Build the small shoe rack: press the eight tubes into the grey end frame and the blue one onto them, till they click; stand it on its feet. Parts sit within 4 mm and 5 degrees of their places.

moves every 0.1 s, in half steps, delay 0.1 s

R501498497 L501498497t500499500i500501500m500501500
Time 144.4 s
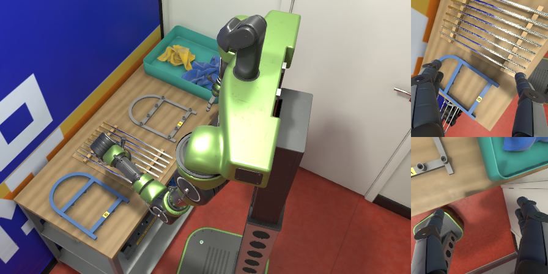C553 R529888598498597525567483572126t500425646i512574647m488574647e536828511 L421872492476591535595530488126t500575645i512426647m488426647e482822417

L499498492500494500500t500491500i500509500m500509500
L492498482497486499500t500488500i500512500m500512500
L485496465493470499500t500489500i500511500m500511500
L475494448488454497500t500489500i500511500m500511500
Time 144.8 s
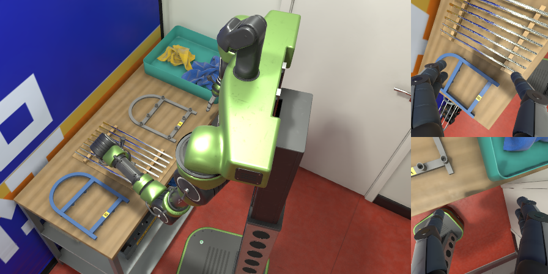C553 R529888598498597525567483572126t500425646i512574647m488574647e536828511 L420872491475591533595529491112t500566646i512436647m488436647e482822416

L469490433483440496500t500489500i500511500m500511500
L465488424482432495500t500489500i500511500m500511500
L464488417482426495500t500489500i500511500m500511500
L464488415483424496500t500489500i500511500m500511500
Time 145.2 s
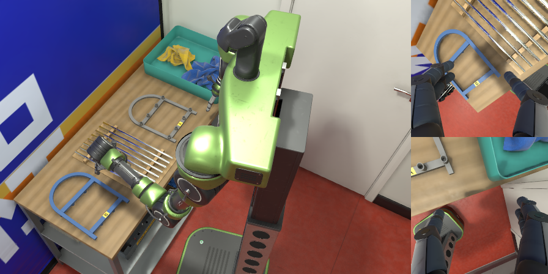C553 R529888598498597525567483572126t500425646i512574647m488574647e536828511 L415871481469594517594528519087t500553646i512448647m488448647e482822414

L466488415483424496500t500489500i500511500m500511500
L466486415483424496500t500489500i500511500m500511500
L467484414483424496500t500489500i500512500m500512500
L467484414483422496500t500488500i500512500m500512500
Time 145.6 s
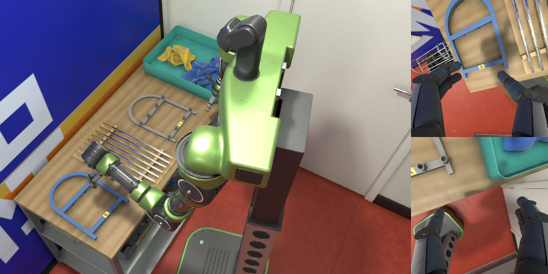C553 R529888598498597525567483572126t500425646i512574647m488574647e536828511 L409869467469595495580529553062t500540646i512461647m488461647e482823411

L468484411483422496500t500488500i500512500m500512500
L469484413483422496500t500487500i500513500m500513500
L471482412486422497500t500487500i500513500m500513500
L471482412486422497500t500493498i500505499m500505499
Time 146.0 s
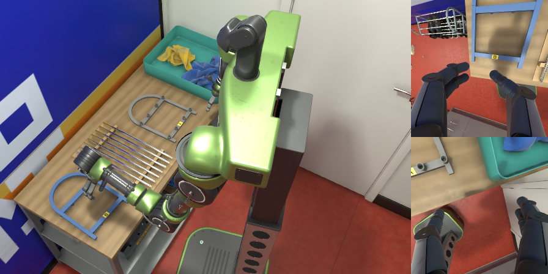C553 R529888598498597525567483572126t500425646i512574647m488574647e536828511 L404867453478594475552533579033t500525646i512475647m488475647e481823410

L474482413487424499500t500480492i500515495m500515495
L474484415487428499500t500495499i500504499m500504499
L478486424489436500500t500485494i500513496m500513496
L483488440491450499500t500507503i500496502m500496502
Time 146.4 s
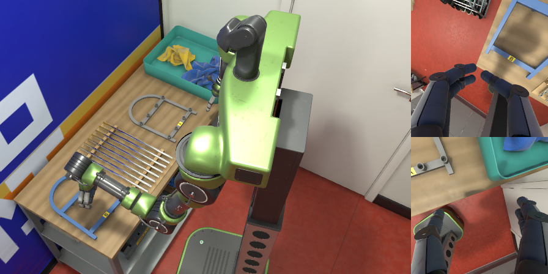C553 R529888598498597525567483572126t500425646i512574647m488574647e536828511 L400864439492592462517539590008t500511642i512486645m488486645e478822408

L490490461494466501500t500507503i500497502m500497502
L495494478
hold
hold
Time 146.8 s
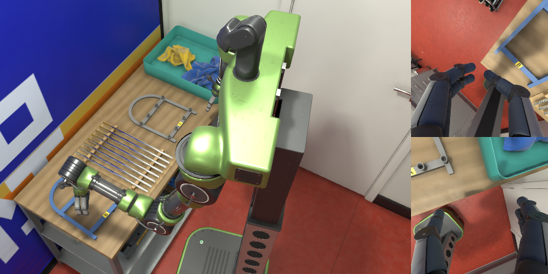C553 R529888598498597525567483572126t500425646i512574647m488574647e536828511 L398863433500591458500542591015t500517645i512484646m488484646e476822407

Li500499500m500499500
L503498497500500500500
hold
B500497496
L501500497 B499489485
B498478471
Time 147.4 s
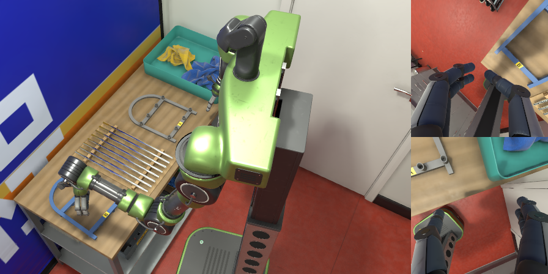C553 R530888598498597525567483572126t500425646i512574647m488574647e537828511 L398863434500591458500542591017t500518645i512483646m488483646e476822407

B497468457
B496459445
B495451435
B494447428
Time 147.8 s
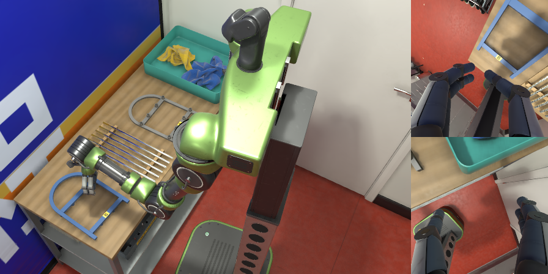C553 R552887609502597525575482563126t500425646i512574647m488574647e550828523 L402863461495591458510542590017t500518645i512483646m488483646e477822427

B493445425
B492445425
B493448429
B494453435
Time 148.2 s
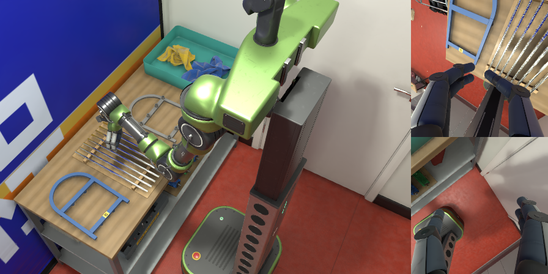C553 R598888625507597524587483546126t500425646i512574647m488574647e576828540 L420863513486590460529543586017t500518645i512483646m488483646e485822462

B495459444
B497467455
B498478469
B499489484
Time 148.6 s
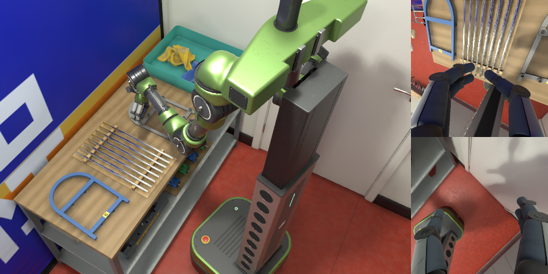C553 R636888629510597522594483530126t500425646i512574647m488574647e600828549 L441863549479590463543543579017t500518645i512483646m488483646e496822488

hold
hold
hold
hold
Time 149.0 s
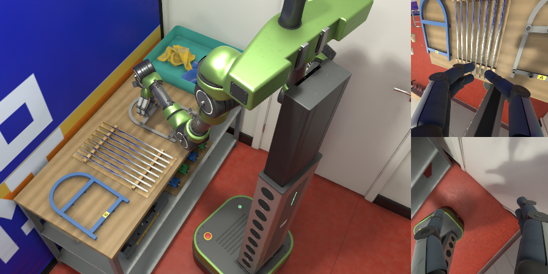C553 R642888629511597522595483528126t500425646i512574647m488574647e603828550 L444863554479591463546542578017t500518645i512483646m488483646e498822492

hold
hold
hold
hold
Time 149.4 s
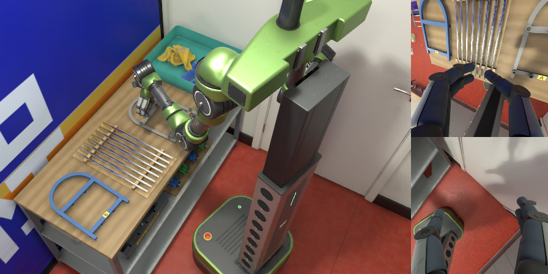C553 R642888629511597522595483528126t500425646i512574647m488574647e603828550 L445863554479591463546542578017t500518645i512483646m488483646e498822492

hold
hold
hold
hold
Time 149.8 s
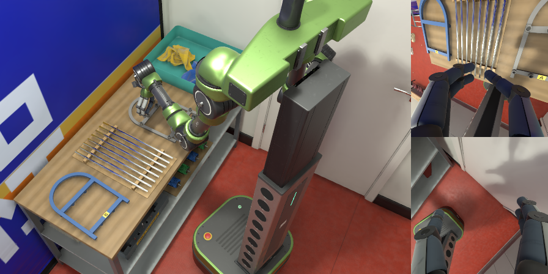C553 R642888629511597522595483528126t500425646i512574647m488574647e604828550 L445863554479591463546542578017t500518645i512483646m488483646e498822492

hold
R501502497 L501502497
R501512497e500512500 L500512496e498512501
R498526496e500528500 L498526496e498528501
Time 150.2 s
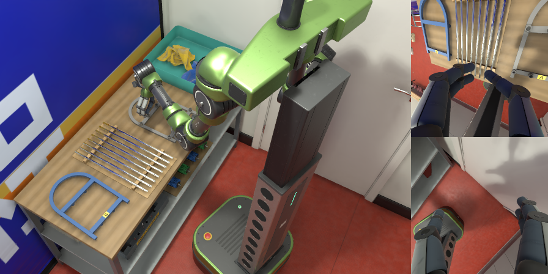C553 R642888629511597522595483528126t500425646i512574647m488574647e604828550 L445863554479591463546542578017t500518645i512483646m488483646e498822492

R498542496e500544500 L498542496e498544501
R499556498e500554500 L499556498e500552500
R499566498e500556500 L501566497e500556500
R501564497e501556502 L501566497e500558500
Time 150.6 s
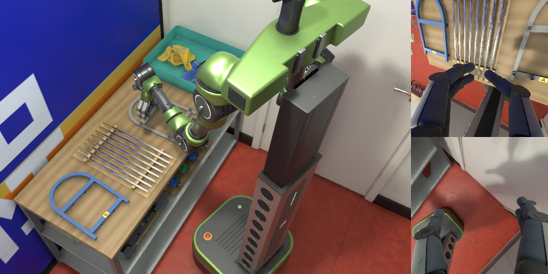C553 R642894629511597522595483528126t500425646i512574647m488574647e604833550 L445869554479591463546542578017t500518645i512483646m488483646e498827492

R501560497e500556500 L501562497e500556500
R501554497e500556500 L501556497e500556500
R501554497e500556500 L501556497e498556501
R499554498e500556500 L501556497e498556501
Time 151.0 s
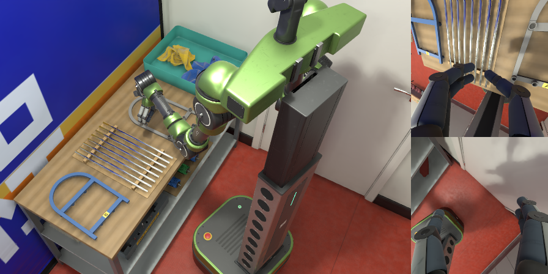C553 R642904629511597522595483528126t500425646i512574647m488574647e604842550 L445879554479591463546542578017t500518645i512483646m488483646e498836492

R499552498e500556500 L499554498e498556501
R499554498e500556500 L499554498e498556501
R501554497e500556500 L499554498e498556501
R501554497e500556500 L500554496e498556501
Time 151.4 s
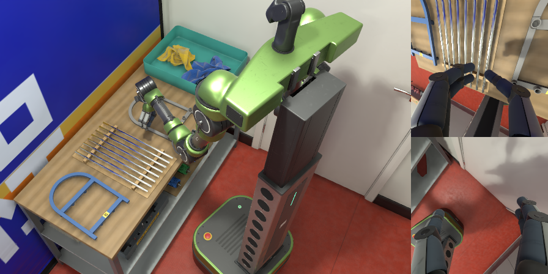C553 R642913629511597522595483528126t500425646i512574647m488574647e604851550 L445888554479591463546542578017t500518645i512483646m488483646e498845492

R501552497e500556500 L500552496e498556501
R499554498e500556500 L501554497e500556500
R499550498e500556500 L501552497e499556503
R499542498e500556500 L501544497e497556503
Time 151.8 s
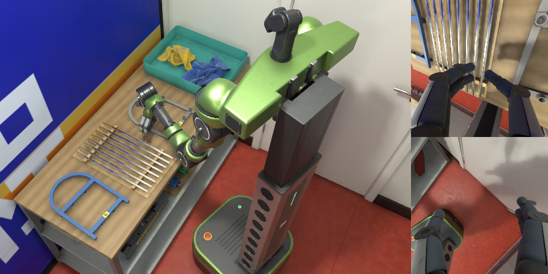C553 R642922629511597522595483528126t500425646i512574647m488574647e604860550 L445896554479591463546542578017t500518645i512483646m488483646e498854492

R501528497e500544500 L499528498e497542503
L499514498
hold
hold
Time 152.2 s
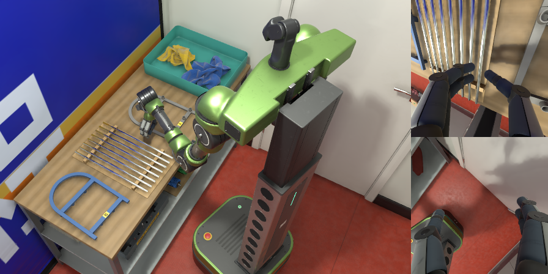C553 R642927629511597522594483528126t500425646i512574647m488574647e604867550 L445902554479591463546542578017t500518645i512483646m488483646e498861492

hold
L498512494
L496524491
L492538486
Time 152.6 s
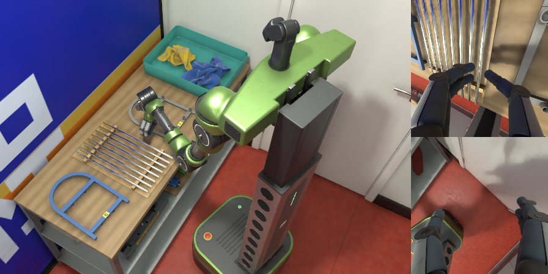C553 R642927629511597522595483528126t500425646i512574647m488574647e604867550 L444903554479591463546542578017t500518645i512483646m488483646e498861492

L488546483
L488550481
L488548481
L490544482
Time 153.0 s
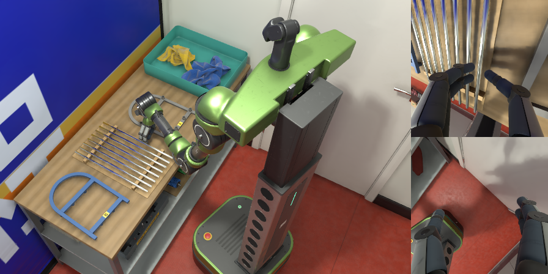C553 R642928629511597522595483528126t500425646i512574647m488574647e604867550 L443910552479591463546542578017t500518645i512483646m488483646e499862490

L493536483
L495524489
hold
hold
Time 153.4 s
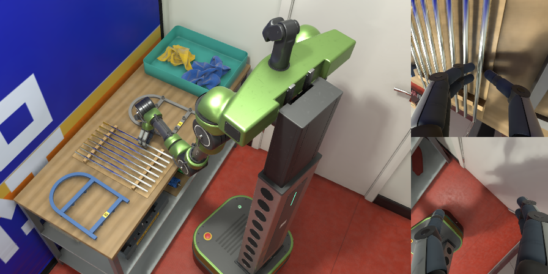C553 R642928629511597522595483528126t500425646i512574647m488574647e604867550 L442916550479591463546542578017t500518645i512483646m488483646e499862489

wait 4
L500500496
L500498496
hold
hold
hold
Lt500496500i500504500m500504500
Li500505500m500505500
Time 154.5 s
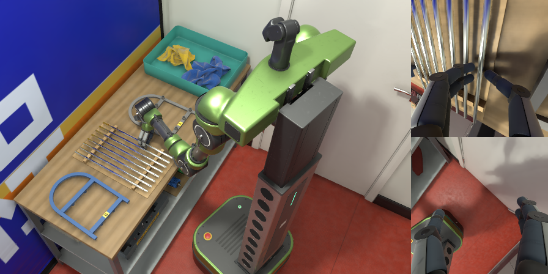C553 R642928629511597522595483528126t500425646i512574647m488574647e604867550 L442916550479591463546542578017t500518645i512483646m488483646e499863488

Lt500495500
Lt500495500i500505500m500505500
Lt500495500i500505500m500505500
Lt500499500i500501500m500501500
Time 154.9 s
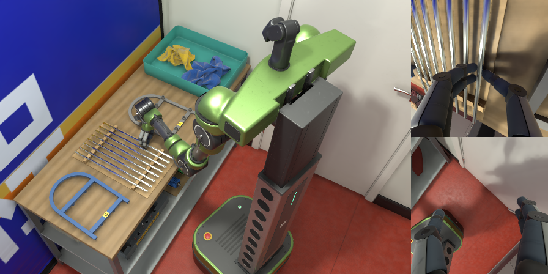C553 R642928629511597522595483528126t500425646i512574647m488574647e604867550 L442916550479591463546542578007t500513646i512488647m488488647e499863488

Lt500488494i500510495m500510495
Lt500475485i500520489m500520489
R499498498 L499498498t500467478i500527485m500527485
L499484498t500469479
